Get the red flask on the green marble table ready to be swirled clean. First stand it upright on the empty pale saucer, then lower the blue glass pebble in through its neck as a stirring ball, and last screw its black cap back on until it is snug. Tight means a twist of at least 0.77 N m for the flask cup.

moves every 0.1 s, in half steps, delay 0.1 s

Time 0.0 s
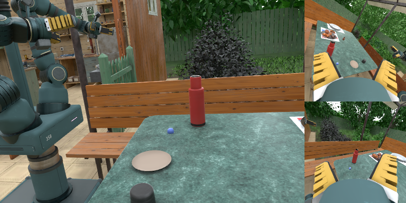C517 R429494451571507570568466435087e325458452 L434493589571512431437466430087e346455567

hold
L506504497502500501500
L517508494503500502500
L537520487509502505500
L560530479514502508500
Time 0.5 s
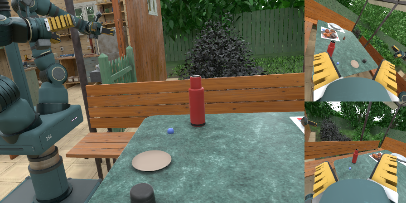C517 R429494451571507570568466435087e325458452 L437494588571513431437467429087e346455567

L579540471519504511500
L590546466521504512500
L593548466523502513500
L596550465523502513500
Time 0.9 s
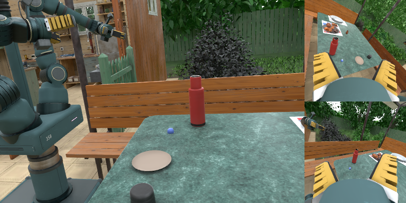C517 R429494451571507570568466435087e325458452 L455504581567530432438472427087e356454577

L596550465524502514500
L598550466524502514500
L598550466524502511500
L595550467524502511500
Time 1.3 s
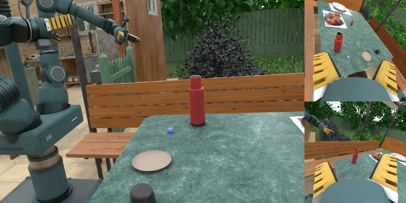C517 R429494451571507570568466435087e325458452 L473513575562545436438478425087e366455585

L596550465524504514500
L596548465523504513500
L599550464523502513500
L598550466524502511500
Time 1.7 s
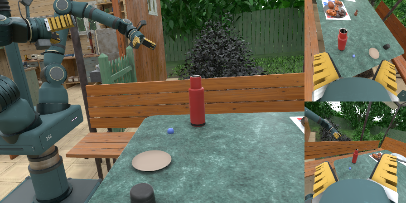C517 R429494451571507570568466435087e325458452 L494524567554562443437485424087e389464600

L599550464525502512500
L598550466524502514500
L599550464524502514500
L598550466525502512500e611558459
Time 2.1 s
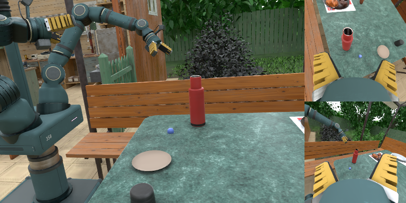C517 R429494451571507570568466435087e325458452 L514534559547575453436492423087e412475598

L595552467524502511500
L595554467523502513500
L582554469517502510500
L565556470513500505500
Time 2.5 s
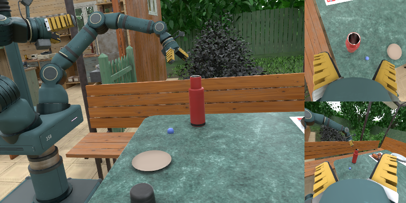C517 R429494451571507570568466435087e324458452 L533545552539585464435498424087e432488587

L541550480508500502500
L524538486
L513522494
hold
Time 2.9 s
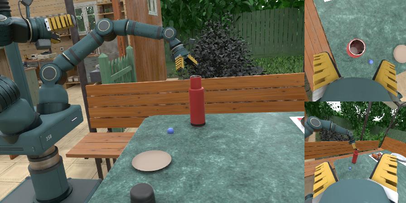C517 R429494451571507570568466435087e325458452 L539553549538586467434500424087e439495582

hold
L500500500
hold
L502506497502500501500
L506514494
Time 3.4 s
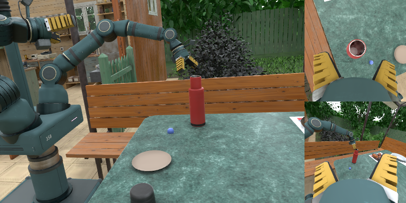C517 R429494451571507570568466435087e325458452 L540553549538586467435500424087e440496582

L511528488
L517540482
L520546477
L520546477
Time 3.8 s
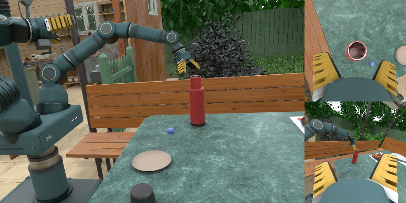C517 R429494451571507570568466435087e325458452 L542560546538587467435500424087e443501579

L518540480
L514532487
L509520492
hold
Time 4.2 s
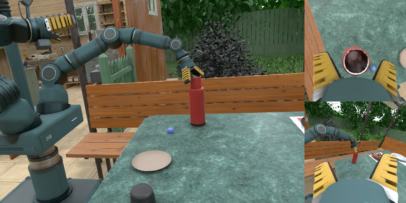C517 R429494451571507570568466435087e325458452 L545567542538587468435500424087e447507576

hold
L499498502500500500460
L500500500500502500460
L500500500500502500460
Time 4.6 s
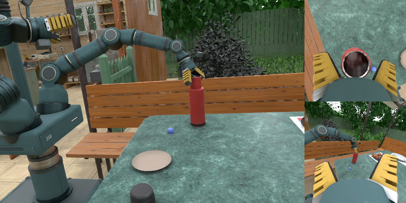C517 R429494451571507570568466435087e325458452 L546568542538587468435500424087e447507576

L500500500500500500500
L500500500500498500460
L500500500500500500460
L500498500500500500490
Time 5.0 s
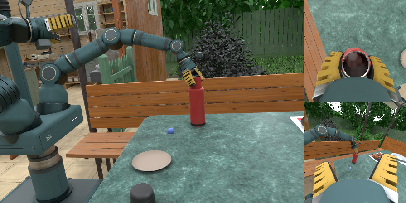C517 R429494451571507570568466435087e325458452 L546568542538587468434500425053e447507576

L500498500500500500490
L500498500500500500490
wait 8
L500484500
L498468499500504500500
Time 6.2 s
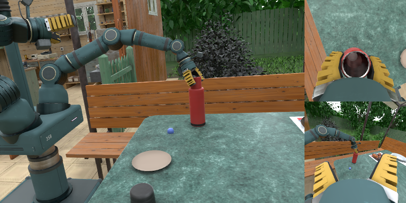C517 R429494451571507570568466435087e325458452 L546568542537587468434500425053e447507575

L491444488500508500500
L478434474500512500500
L460444445499514497500e479454500
L442470423500516500500
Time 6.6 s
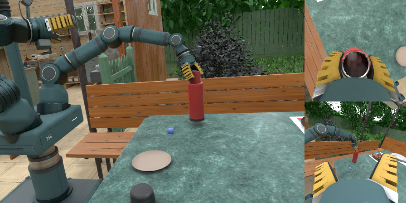C517 R429494451571507570568466435087e325458452 L543557538535587465430500429053e444501575

L433488407500518500500
L433494407500518500500
L431498403500518500500
L431498408499516502500
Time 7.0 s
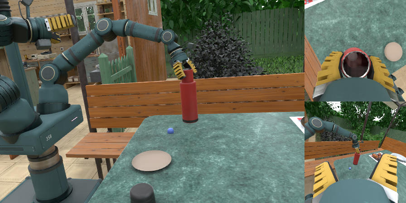C517 R429494451571507570568466435087e325458452 L532555522532587462423501437053e440494573

L432498409499516502500
L432498409500516500500e486480476
L432498406500518500500
L431498408500518500500
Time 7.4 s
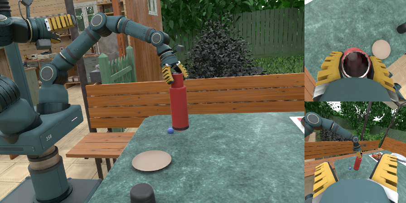C517 R429494451571507570568466435087e325458452 L518555503527587458416500446053e436488567

L432496406500516500500
L433498407500516500500
L433498407500516500500
L431498408499518502500
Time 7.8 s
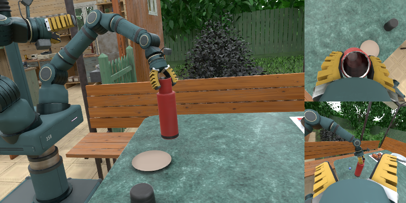C517 R429494451571507570568466435087e325459452 L502555482522587455409501458053e433485557

L434498410499516502500e495498460
L435504412500516500500e499504458
L446518428498516499500e501510462
L462534449498514499500e508516470
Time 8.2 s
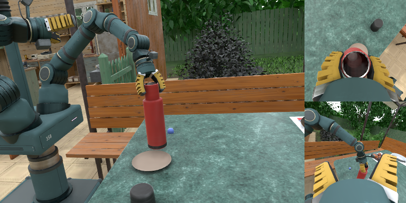C517 R429494451571507570568466435087e325458452 L490555466517587453406500467053e432485551

L483538477500510500500
L493530492
L499518502500502500500
hold
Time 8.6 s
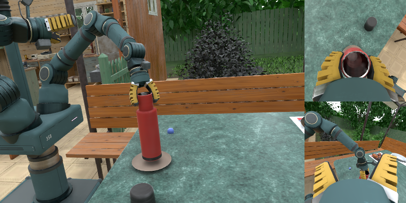C517 R429494451571507570568466435087e325458452 L485562459513587452403500474053e434488546

L500498500
hold
hold
hold
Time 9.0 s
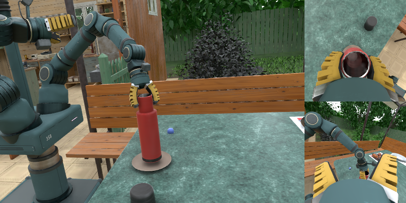C517 R429494451571507570568466435087e325458452 L485563458513586451403500475053e434488546

L499500502
L499504502
L500508500
L500512500
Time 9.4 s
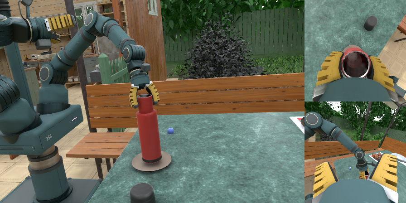C517 R429494451571507570568466435087e325458452 L485564458513586451403500475053e434488546

L500512500
L499510502
L499508502
L499510502
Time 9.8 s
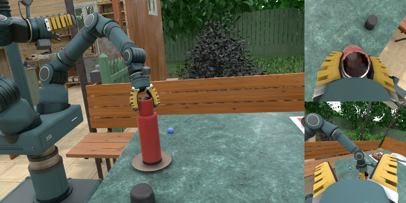C517 R429494451571507570568466435087e325458452 L485567458513586451403500474053e435489546

L500512500
L500498500
hold
hold
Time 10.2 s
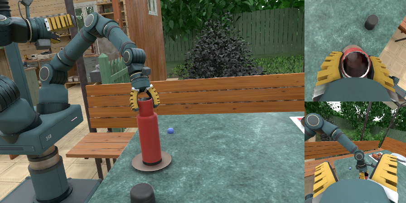C517 R429494451571507570568466435087e325458452 L485567458513586451403500474053e435489546

hold
hold
hold
L500500500500500500531
hold
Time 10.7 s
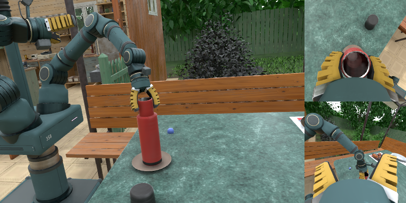C517 R429494451571507570568466435087e325458452 L485567458513586452403500475053e435489545

hold
hold
hold
hold
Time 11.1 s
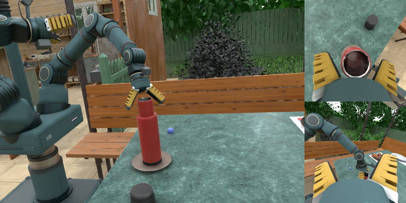C517 R429494451571507570568466435087e325458452 L485567458513586451403500475087e435489545

hold
hold
hold
hold
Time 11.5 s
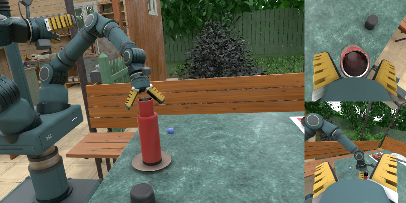C517 R429494451571507570568466435087e325458452 L485567458513586451403500475087e435489545

L500502500
hold
hold
hold
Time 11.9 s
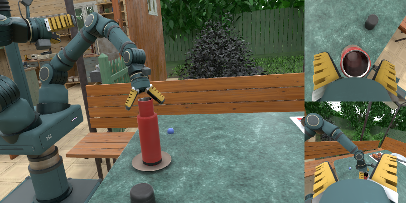C517 R429494451571507570568466435087e325458452 L485567458513586451403500475087e435489545

R503512499 L498488508
R508526498502502501500 L496474516
R518552496505504503500 L494454527
R525572496506504506500 L493442537500500500469
R531592494508506507500 L498448556500498500500
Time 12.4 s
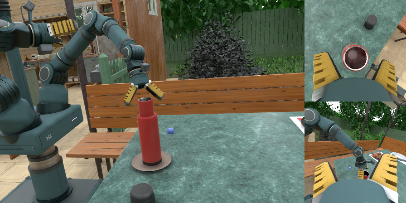C517 R432501451572506569567468433087e331458448 L484560462513586451403501475087e432484551

R533600494508506507500 L502470573501494503500
R536606493508508507500 L513510586501490503500
R536606493508508507500 L522542591500488500500e503500555
R536606493508508507500 L527566594500486500500e512512553
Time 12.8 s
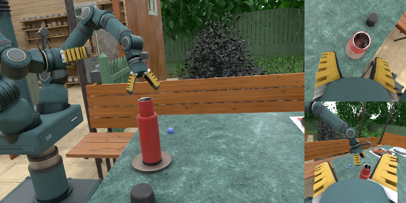C517 R438519450574506567566474429087e344460441 L484556475515586452404500471062e429480559

R536608493509506505500 L529568595500486500500e514516549
R536604493509506505500 L529568590502486501500
R534608492508508507500 L528570592502486501500
R536606493508508507500 L527570591500486500500
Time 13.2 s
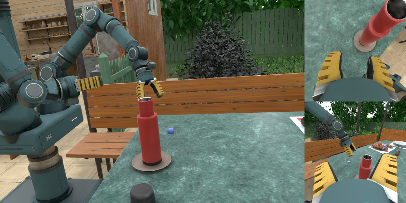C517 R446544448577505563563482424087e369470428 L491571497520587454408500460057e432484571

R535604495508506507500 L528568592500486500500
R536604493508506507500 L528568592500486500500
R534606492508508507500 L528568589500486500500
R534608492508508507500 L527570591500486500500
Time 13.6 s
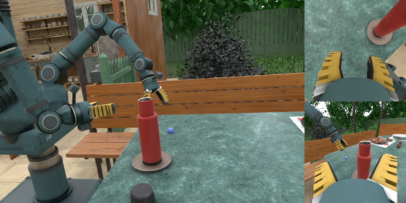C517 R452563447579505561561489421087e383482421 L496583513524587456412500452057e435488578

R535604495508508507500 L528568585500486500500
R535604495508508507500 L528572564500488500500e526554535
R538598498506506506500 L527570534500492500500
R547582506506506506500 L521560512
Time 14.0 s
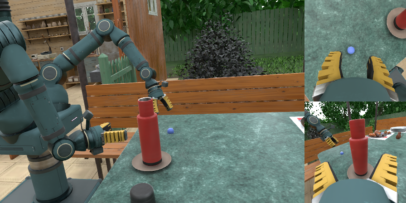C517 R460585446582505557557496418087e397501415 L502598530528586458417500444057e439497586

R551558515 L515540497
R544528520 L506518494
R530512520
R515502511
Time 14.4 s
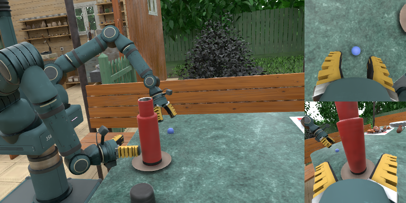C517 R469598448584505555555500416087e406514415 L505607531528587459418500443057e443504586

hold
hold
R500500500
R502500501 L501500498
R509500505 L503508495
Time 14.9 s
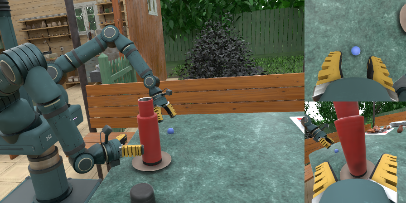C517 R471598449584505555555499416087e407514416 L505607531528587459418500443057e443504586

R516500512502500501500 L506518490
R526500519 L509528484
R535500524 L512536479
R538500526 L513538477
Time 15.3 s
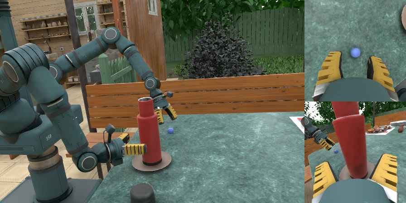C517 R475598452584505555555500416087e409515418 L506611528528587459418500443057e446508583

R540502527 L513540477
R538502526 L511532481
R536500525 L506524485500500500460
R529500521 L504512493501498498460
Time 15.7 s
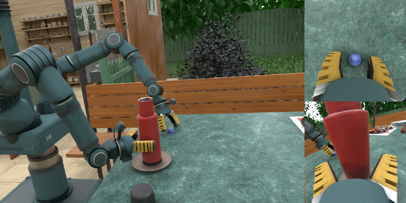C517 R482598457584505555555500416087e412517421 L508618524528587459418500443057e449514579

R521500516 L501504498500498500460
R513500510 L500500500500500500464
hold
hold
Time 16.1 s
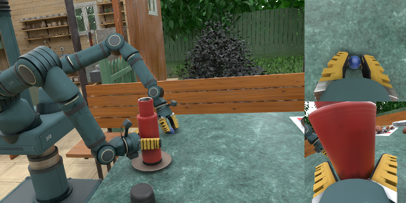C517 R487598460584505555555500416087e415518423 L509619523529587459418500442028e449515578

R498500499500500500460
R498500499500500500460
R500500500500500500460
hold
